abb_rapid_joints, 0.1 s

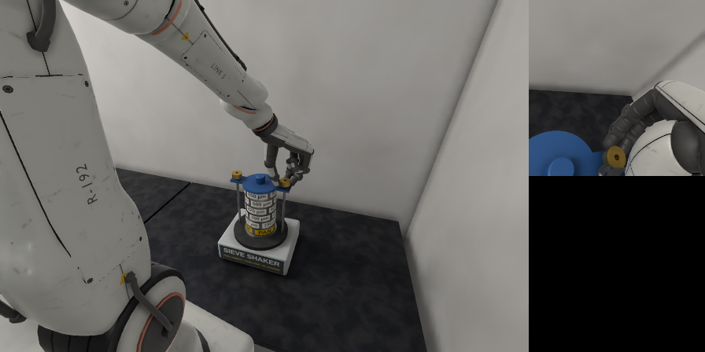R joints -8 -4 126 -52 41 58, 563 1 303, -1 0 -100, 85 -53 -1, 22, tips 22 44 176, 33 86 177, 9 89 177, -14 57 91, -30 57 81. Torso joints 583. Base. Camera -13 -227 671, 77 39 -50, 45 -89 0
MoveAbsJ [-7.8,-4.0,125.9,-51.7,41.2,58.1], vmax, fine, tool0;
g_MoveTo 21.9;
Set_thumb [22.4,44.4,176.1];
Set_index [33.3,85.9,177.3];
Set_middle [9.0,89.3,177.5];
Set_ring [-14.4,57.3,90.9];
Set_little [-30.4,56.6,81.4];
Set_torso [583.0];
Set_base [0.0,0.0,0.0];

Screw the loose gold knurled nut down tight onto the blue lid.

MoveAbsJ [-11.4,-0.8,122.5,-58.5,53.6,71.2], vmax, fine, tool0;
g_MoveTo 6.2;
Set_thumb [23.4,69.4,168.1];
Set_index [31.3,74.9,174.3];
Set_middle [8.0,75.4,172.5];
Set_ring [-14.4,57.3,86.9];
Set_little [-29.4,57.5,78.4];
